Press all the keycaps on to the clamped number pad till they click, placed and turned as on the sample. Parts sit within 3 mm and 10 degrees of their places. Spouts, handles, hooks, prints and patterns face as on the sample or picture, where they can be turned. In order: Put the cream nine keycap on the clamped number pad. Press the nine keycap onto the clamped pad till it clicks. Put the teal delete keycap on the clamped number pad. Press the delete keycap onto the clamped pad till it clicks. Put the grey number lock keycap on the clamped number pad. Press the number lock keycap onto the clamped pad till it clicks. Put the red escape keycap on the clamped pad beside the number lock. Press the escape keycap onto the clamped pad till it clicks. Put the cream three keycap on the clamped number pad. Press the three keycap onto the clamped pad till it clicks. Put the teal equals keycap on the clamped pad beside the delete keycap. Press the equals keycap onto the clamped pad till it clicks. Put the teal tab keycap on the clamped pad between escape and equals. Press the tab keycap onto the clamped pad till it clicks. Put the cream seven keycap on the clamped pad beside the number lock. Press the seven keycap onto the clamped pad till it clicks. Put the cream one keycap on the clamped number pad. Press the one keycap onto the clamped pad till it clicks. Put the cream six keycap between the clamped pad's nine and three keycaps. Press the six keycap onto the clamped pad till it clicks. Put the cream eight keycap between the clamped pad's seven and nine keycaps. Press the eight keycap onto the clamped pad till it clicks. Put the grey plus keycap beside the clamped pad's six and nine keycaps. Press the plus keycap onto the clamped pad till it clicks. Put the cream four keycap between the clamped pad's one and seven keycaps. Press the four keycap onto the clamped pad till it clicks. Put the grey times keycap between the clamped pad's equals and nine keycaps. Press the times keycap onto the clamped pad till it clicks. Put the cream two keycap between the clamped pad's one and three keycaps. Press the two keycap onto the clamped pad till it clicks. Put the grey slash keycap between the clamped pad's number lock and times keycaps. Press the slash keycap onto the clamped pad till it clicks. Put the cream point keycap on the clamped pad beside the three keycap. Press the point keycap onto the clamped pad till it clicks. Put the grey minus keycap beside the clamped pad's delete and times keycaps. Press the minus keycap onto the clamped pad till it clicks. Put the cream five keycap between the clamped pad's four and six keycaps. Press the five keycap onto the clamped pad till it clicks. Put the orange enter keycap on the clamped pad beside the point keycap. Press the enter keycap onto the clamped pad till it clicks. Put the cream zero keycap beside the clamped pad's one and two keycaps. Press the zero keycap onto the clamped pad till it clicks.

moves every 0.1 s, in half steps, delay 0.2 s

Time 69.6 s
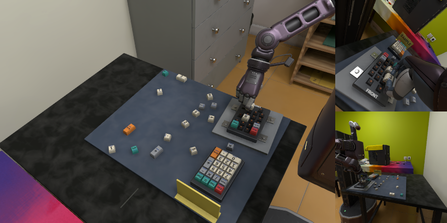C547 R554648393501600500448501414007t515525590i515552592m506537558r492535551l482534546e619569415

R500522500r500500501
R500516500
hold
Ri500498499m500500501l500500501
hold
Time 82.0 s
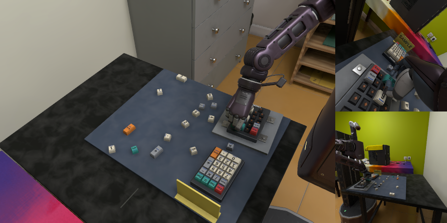C547 R544652376500600500446500416006t515524591i515549592m506537558r492535552l482534547e606573419

R500504500t500498499i500501499
Rt500496501i500503500
R499500498t499494501i500505500
R499492498t499497500i499511500m500500502r500500501l500500501
R499486498i499508500m500500503r500500502l500499502
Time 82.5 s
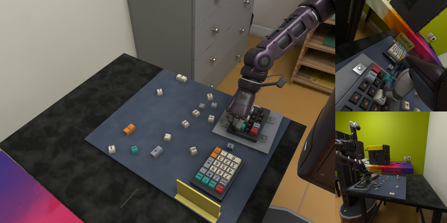C547 R544652376500600500446500416010t515522591i515551591m506537558r492535552l482534547e606573419

R500484500505500496500
R504484505511500491500m499500502l501499502
R510488515517500489500r500500501
R513496526517500489500
R511498520512500493500r500499501
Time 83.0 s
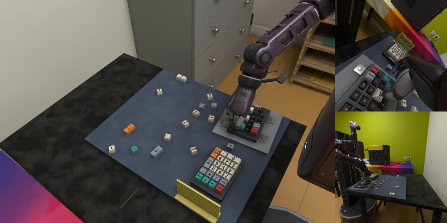C547 R545649378504600506447507416016t514519590i514560591m505537562r492535554l482533549e606572419

hold
hold
hold
R498502494491502505500
R494506489485504510500
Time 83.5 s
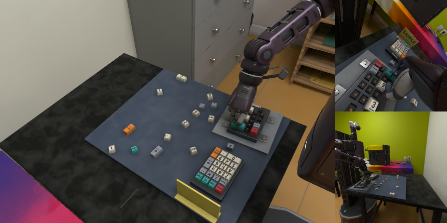C547 R547648381508599513447515417016t514519590i514560591m505537562r492534555l482533550e607571419

R492508483483508511500
R489508480487510510500
R491506482492508506500
R493504485497504502500
R495502491
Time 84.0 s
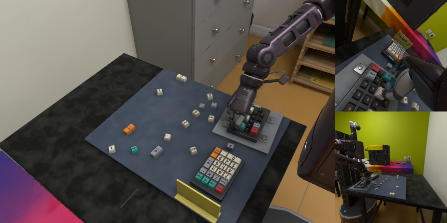C547 R545650378501600501442501419016t514519590i514560591m505537562r492534555l482533550e609572419

hold
hold
hold
R499506498t501510500i501489500
R499512498t500502499i500498499
R500510497t500503500i500497500
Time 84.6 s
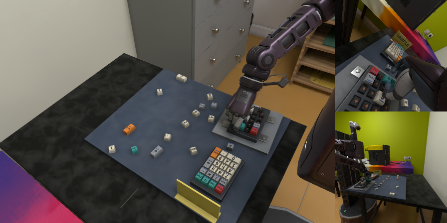C547 R544651376500600500441500419016t514520590i514559591m505537562r492534555l482533550e608573419

R500504497t500503500i500498500
Rt500499500i501496500m500500499r500500499l500500499
Rt500498500i500496500m500500501r499500500l500501500
Rt500499500i500499500
Rt500502499i500498499m500500499r500500499l500500499
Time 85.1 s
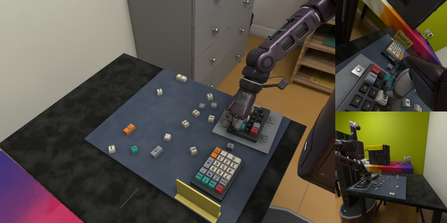C547 R544652376500600500441500419008t514524590i515553592m505537561r492534555l482533550e607574419

Rt500503499m500500497r500500498l500500498
Rt500505500i500497500m500500501r500500501l500500501
Rt500501500i500499500m500500502r500500501l500500501
Rt500502499i500498499m501500500r500501500l501500500
Rt501503499i501497499m500500498r500500498l500500498
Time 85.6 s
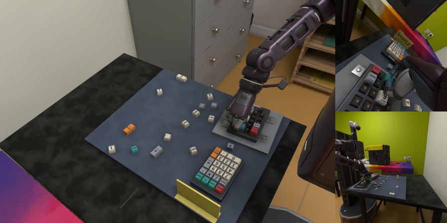C547 R544652376500600500441500419006t514525591i515551592m505536561r491534555l482533549e607574419

R499500498500498500500m500500497
R499500498500494500500m500500497r500500498l500500498
Ri500498499r500501498
hold
hold
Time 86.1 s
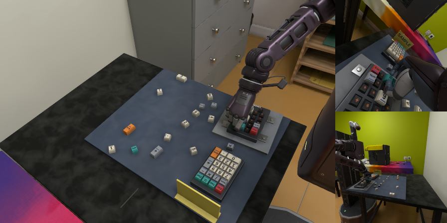C547 R544652376500600500443500418006t515525591i516551592m505537558r492534553l482533547e607574419

Rt500501499i500499499
Rt499500500i501500500r500500501
R502502499t500498500i500502500
R500500497t500495501i500504500
R499494498t500493501i499508500m500500501r500499501l500500501
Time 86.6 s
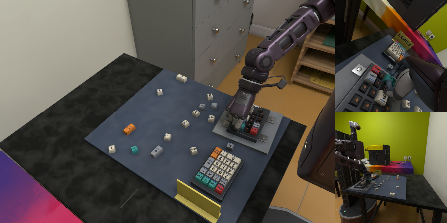C547 R544652376500600500443500418006t514525591i516551591m505537558r492535552l482533547e607574419

R499486498t500496500m500500503r500500501
R501482502505500496500i499504500m500500504r500500502l500500501
R502482506511500491500r500500502l500500501e495482504
R507488518517500489500l500500501e497484502
R513494526517500489500l500500501
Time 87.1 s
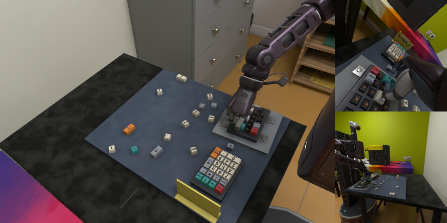C547 R545650377502600503443503418016t514519591i514559591m505536561r492534554l482533548e608573419

R512498518511500491500r500500501l501500501
hold
hold
Rl500500501
hold
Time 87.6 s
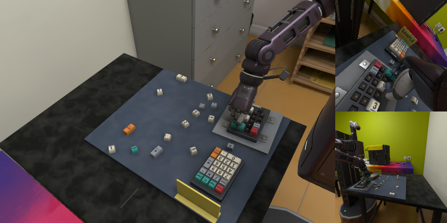C547 R547649381509599512444515419016t514519591i514559591m505537562r492534556l482533549e608571419

R500506500
R501512502m500500501
R501518502
R502520499
R502526499
R503532500
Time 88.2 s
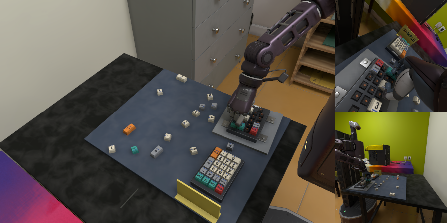C547 R547651381508599512443514419016t514519591i514558590m505537563r492534556l482533550e607571419

R504530502i499504505
Ri498506507
Ri498507508
Ri498509509
R508522504t499501501i497510510
R508502504i497511511
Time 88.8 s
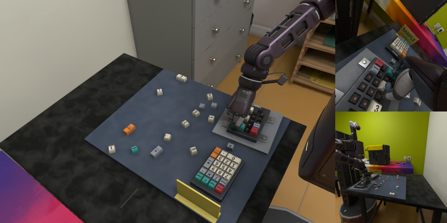C547 R546652381507599511443513419014t514519590i515555586m505537563r492534556l482533550e606572419

R505482503503500498500i497512511
R496476501495504504500i498511507
R483478498487512510500
R465484492486526511500i501498497
R448492490489540509500i501494495
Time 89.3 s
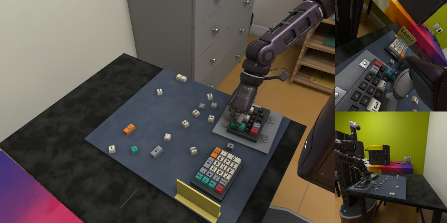C547 R547649382506599509442511419018t513520591i513565597m505537563r492534556l482533550e609571419

R432500485494550505500i501494495
R422508483498556501500t501500500e454538506
R411510478501564502500i500498499e441554503
R401512479503572500500i500499500e426570497
R389510476501580502500e403580488
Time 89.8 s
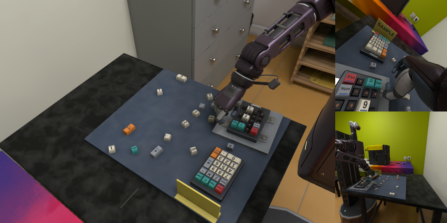C547 R532648379502600500417501445016t513520591i514561592m505537563r492534556l482533550e603575420

R380512475501588502500e384588472
R375512474502592503500e367588455
R372514474501594502500e354578435
R380514471502590499500e334516435
R394514472502580499500e316436439
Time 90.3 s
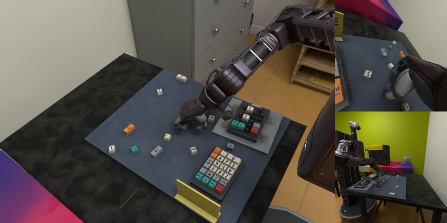C547 R503651373501600499401501515016t514520591i514560592m505537563r492534556l482533550e576595414

R405510481506570501500e330400434
R414508489504564502500e365422421
R423510487503560500500e399456412
R436514487500550500500e426482416
R449514487501540502500e450500427
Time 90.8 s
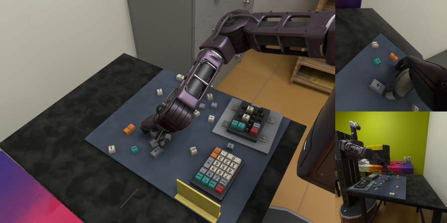C547 R476655367501600499433501575016t514520591i514560592m505537563r492534556l482533550e534585396

R464514490501528502500e470510447
R479512493500516500500
R492508496500508500500
hold
hold
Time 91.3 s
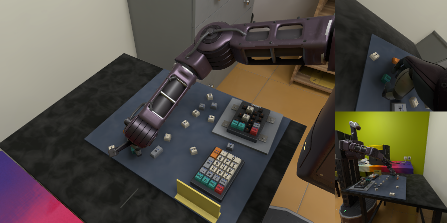C547 R464659364501600499461501592016t514520591i514560592m505537563r492534556l482533550e522584380

hold
hold
R499506498t500509500i501490500
R499514498t500502499i501498499m500500499r500500499l500500499
R502512499t500502499i500498499m500500498r500500498l500500498
Rt500501500i500495500m499500500r500499500l501500500
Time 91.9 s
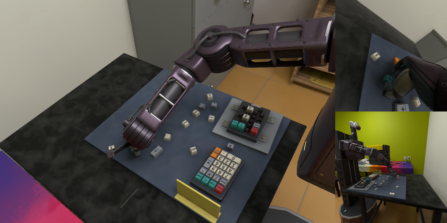C547 R463660364500600499462501593010t514523591i514555592m505537563r492534556l482533550e522585379

Ri500496501m500500501r500500501l500500501
Rt500503500i500496500m500500501r500500501l500500501
Ri500499500
Rt500501499i500497499m500500499r500500499l500500499
Rm500500498r500500498l500500498
Rt501502499i501496499m500500497r500500497
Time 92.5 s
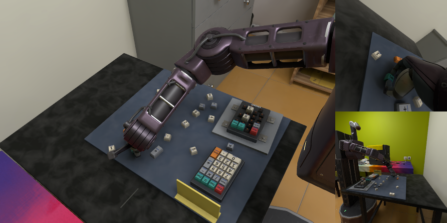C547 R463661364500600499462501593007t514525591i515552592m505536562r492534556l482533550e522586378

Rl501500498
Rm500500498r500500498
hold
hold
R506490498500494500500m500500499r500501499l500501499
R516480500500488500500
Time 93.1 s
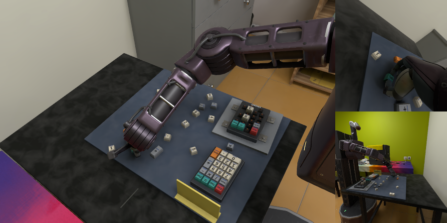C547 R463661364500600499462501593007t515524591i515551592m505536559r492534552l482533547e522586378

R535472503499474498500e513456546
R555472508496460498500e527442566
R579472509493442495500e550444585
R600474510492428493500e572448596
R614476512493416491500e591454599
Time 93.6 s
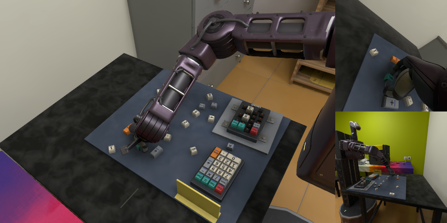C547 R470656365501600499446502584007t515524591i515551592m505536558r492535551l482534546e525578387

R624478511494408489500e613468597
R626480510494404489500e628480587
R627480509496402488500e642490576
R627480509500404490500e647494559
R626480510499404493500e639486540
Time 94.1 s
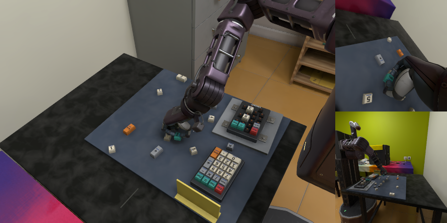C547 R500650369511599498403511524007t515524591i515551592m505536558r492535551l482534546e551568412

R620484509501408494500e628482526
R609486508500418497500e615486513
R596490508498428501500e607496502
R580494508494438505500e604504496
R565504507487450510500e597514490
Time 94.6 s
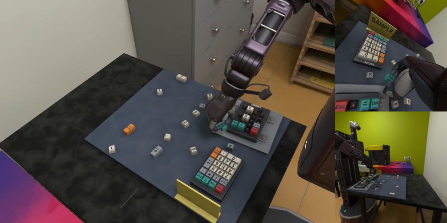C547 R532646372514598510418517446007t515524591i515551592m505536558r492535551l482534546e585566422

R551512506484462512500e580520485
R532516505485476510500e551518487
R518514503488486507500
R507510502
R503504500498498501500
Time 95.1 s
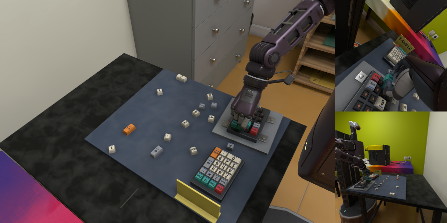C547 R547647373502600503446504416007t515524591i515551592m505536558r492535551l482534546e607569419

hold
hold
hold
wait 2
R499510498500498500500
R500520500t499502499i500497498
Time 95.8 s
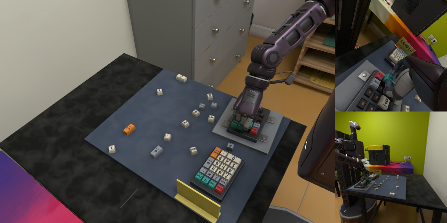C547 R548648374500600500448500415007t515524591i515551592m505536558r492535551l482534546e609570419

R500522500500498500500e500514500
R499516498
Rt500502499
Rm500500501r500500501l500500501
hold
